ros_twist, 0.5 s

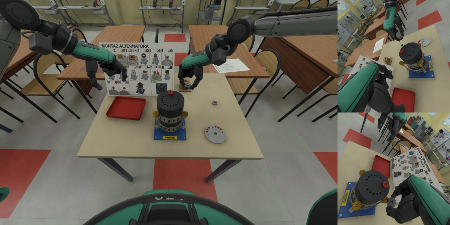R 474 -73 1071, 1 0 -100, 49 87 1, 10, tips 16 30 124, 15 64 125, 6 45 63, -10 43 56, -22 42 51. L 442 192 1106, -1 0 -100, -52 86 0, 45, tips 15 -5 123, 15 -86 122, 6 -44 74, -10 -40 66, -21 -40 60. Base. Head 0 48. Camera 102 1 1366, 63 0 -78, 0 -100 0

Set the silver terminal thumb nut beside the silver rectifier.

right_twist: {linear: {x: -0.009, y: -0.115, z: -0.156}, angular: {x: 0.00, y: -0.01, z: -0.32}}
right_gripper: {position: 0.000}
right_thumb: {thumb_x: 0.001, thumb_y: 0.015, thumb_z: -0.006}
right_index: {index_x: 0.003, index_y: -0.014, index_z: -0.006}
right_middle: {middle_x: 0.000, middle_y: 0.000, middle_z: 0.000}
right_ring: {ring_x: 0.000, ring_y: 0.000, ring_z: 0.000}
right_little: {little_x: 0.000, little_y: 0.000, little_z: 0.000}
left_twist: {linear: {x: 0.045, y: -0.224, z: -0.038}, angular: {x: -0.01, y: 0.00, z: -0.42}}
left_gripper: {position: 0.025}
left_thumb: {thumb_x: 0.002, thumb_y: -0.025, thumb_z: -0.026}
left_index: {index_x: 0.003, index_y: 0.023, index_z: -0.020}
left_middle: {middle_x: 0.000, middle_y: 0.000, middle_z: 0.000}
left_ring: {ring_x: 0.000, ring_y: 0.000, ring_z: 0.000}
left_little: {little_x: 0.000, little_y: 0.000, little_z: 0.000}
cmd_vel: {linear: {x: 0.000, y: 0.000}, angular: {z: 0.000}}
head: {pan: 0.00, tilt: 0.00}
